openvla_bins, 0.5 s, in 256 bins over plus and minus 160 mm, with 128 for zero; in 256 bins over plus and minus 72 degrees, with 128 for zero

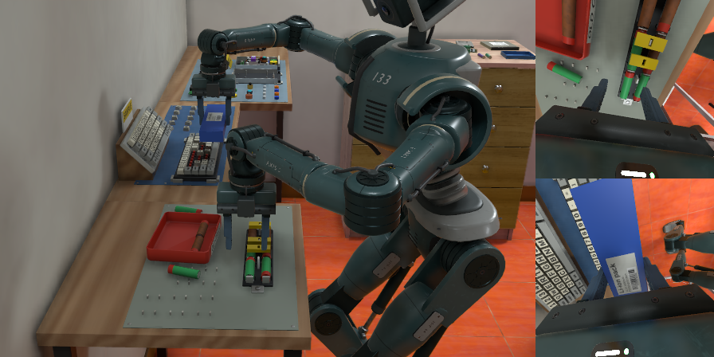R -141 -155 1764, -1 91 41, 100 1 0, 58. L -42 126 1297, -2 92 40, 100 2 0, 58. Base. Camera 711, 1 -91 -41

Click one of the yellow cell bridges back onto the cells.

128 128 128 128 128 128 113 145 113 162 128 128 128 135 128 128 128
